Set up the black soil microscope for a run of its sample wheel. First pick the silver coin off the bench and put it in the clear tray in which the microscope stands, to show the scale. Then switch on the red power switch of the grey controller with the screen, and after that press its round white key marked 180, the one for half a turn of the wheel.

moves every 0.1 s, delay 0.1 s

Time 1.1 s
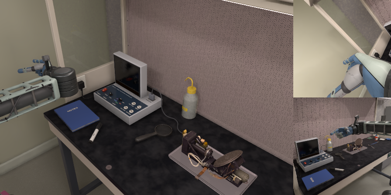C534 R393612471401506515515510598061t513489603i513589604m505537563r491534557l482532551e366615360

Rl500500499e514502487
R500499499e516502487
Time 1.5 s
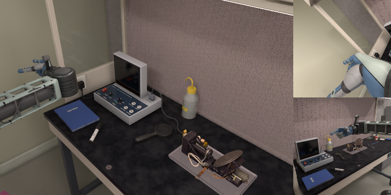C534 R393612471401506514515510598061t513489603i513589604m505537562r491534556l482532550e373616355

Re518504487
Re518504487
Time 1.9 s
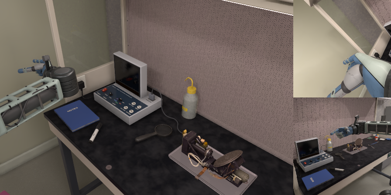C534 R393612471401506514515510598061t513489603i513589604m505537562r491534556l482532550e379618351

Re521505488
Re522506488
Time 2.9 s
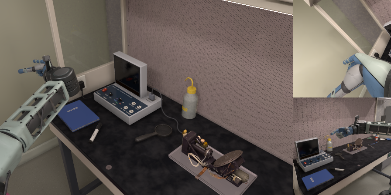C534 R393612471401506514515510598061t513489603i513589604m505537562r491534556l482532550e405625339

Re528511496
Re528512497
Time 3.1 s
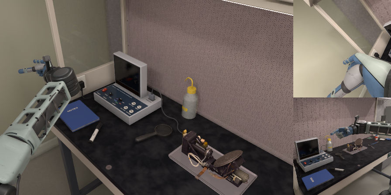C534 R393613471401507514515510598061t513489603i513589604m505537562r491534556l482532550e415629337

Re528513497
R499499500t500503501i500497501e526512498
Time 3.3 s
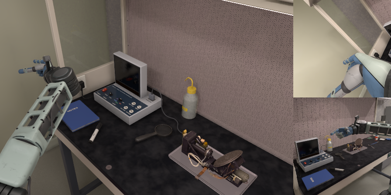C534 R393613471401507514515510598061t513489603i513589604m505537562r491534556l482532550e421632337

R502503498499502499500t500509500i500491499e512508495
R506507494498506497500t500511496i500489496e494504488
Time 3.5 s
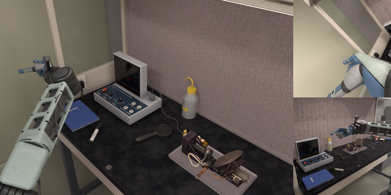C534 R394613471401507516516510598055t513493604i513585605m505537562r491534556l482532550e425634336

R511514489497511494500t500512492i500486488
R516521485496515491500t500512487i500489488
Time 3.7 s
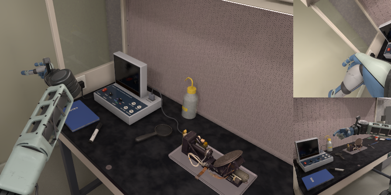C534 R397616469403511523524512596042t513502601i513575600m505537562r491534556l482532550e420635332

R520526482494518489500t500511490i500490492
R523528480492520487500t501511494i501491497
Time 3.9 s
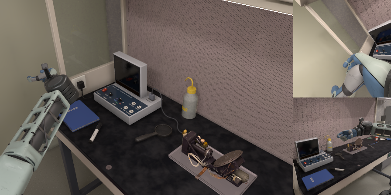C534 R402623465409520535538513592031t513509593i513568592m505537562r491534556l482532550e410635325

R524530479492521486500t500504500i500499499
R523531480491521486500t501510498i502490497m500500498r500500498l500501499
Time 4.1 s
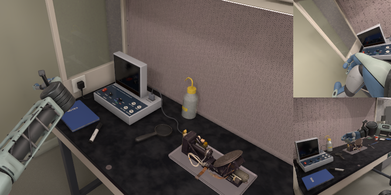C534 R408630461418532548554513583024t513514591i514564592m505537562r491534556l482532550e397636320

R522529481490520486500t500503499i500499499m501500500r501500500l501500500
R523528481490520486500t500508497i501490497m500500499r500500499l501500499
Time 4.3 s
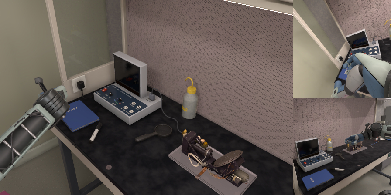C534 R414637457430543557567513573017t514518591i514560590m505537561r492534555l482533549e384636318

R522529482489519485500t500497500i500502501m500500501r500500501l500500501
R522529482488519485500t500500499i500497500
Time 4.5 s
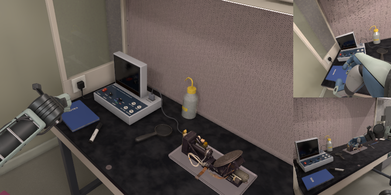C534 R420644453444555562578510561014t513520590i514557590m505537561r492534555l482533549e371635319

R522529483488519486500t500497501i499504502l500500501
R521529483488519486500
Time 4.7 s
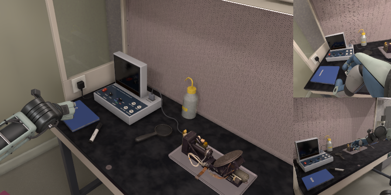C534 R424649450456563564585507552016t514518590i514558590m505537562r492534555l482533550e365635320

R522529484486518486500
R522528484485517486500
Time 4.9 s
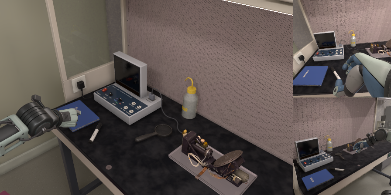C534 R431658445476576561594501535019t513517591i514561592m505537562r492534556l482533550e348634329

R521528485485517486500
R522529485484517487500e461493545
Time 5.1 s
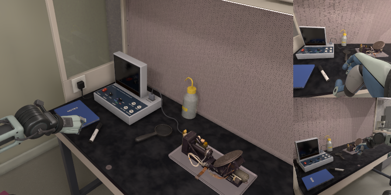C534 R436664441492584554597494523019t513517591i514561592m505537562r492534556l482533550e338632337

R522529485483516488500
R522529485483516488500
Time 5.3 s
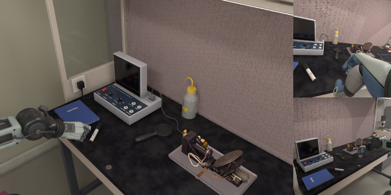C534 R442671438506590543598487512019t513517591i514561592m505537562r492534556l482533550e331630348

R522528486483515489500
R521526487483513491500
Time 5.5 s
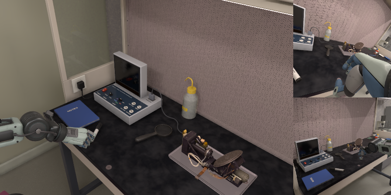C534 R446676435516593533598482505019t513517591i514561592m505537562r492534556l482533550e327630355

R520525488484512492500
R519524488484512493500
